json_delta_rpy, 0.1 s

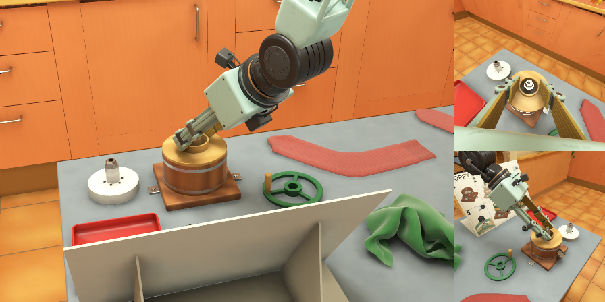R 845 416 128, 63 32 -71, 45 -89 0, 57. Camera -110 643 706, 81 -25 -53, -29 -96 1

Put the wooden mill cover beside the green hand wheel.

{"arm": {"position": {"x": 0.0, "y": 0.0, "z": 4.5}, "grip": 0.25}}
